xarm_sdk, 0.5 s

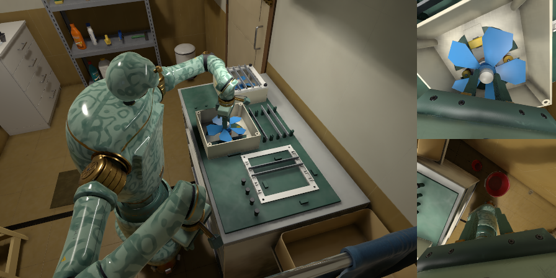R 390 -339 995, 0 0 -100, -41 -91 0, 38. L 429 217 915, 0 0 -100, -20 -98 0, 31. Base. Camera 488 -575 1659, -12 67 -73, 99 14 -4
right.set_servo_cartesian([390.2, -339.4, 995.1, 179.9, -0.3, -23.9])
right.set_gripper_position(292)
left.set_servo_cartesian([428.9, 217.2, 915.0, -179.8, -0.1, -11.5])
left.set_gripper_position(239)
base.move(0.0, 0.0, 0.0)

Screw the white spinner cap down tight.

right.set_servo_cartesian([390.3, -339.7, 994.9, 179.9, -0.3, -23.9])
left.set_servo_cartesian([429.3, 216.0, 915.5, -179.8, -0.1, -30.1])
left.set_gripper_position(177)
base.move(-0.1, 0.0, 0.0)
